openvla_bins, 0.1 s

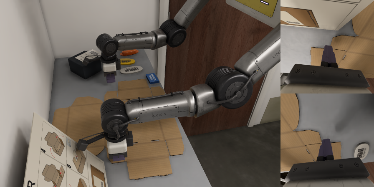R -132 -64 1103, 2 78 63, -15 -62 77, 0. L -69 198 772, 2 79 62, -15 -61 78, 0. Base. Camera 686, -1 -78 -62

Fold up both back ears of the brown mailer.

128 135 130 128 128 128 1 128 135 132 128 128 128 1 128 128 128
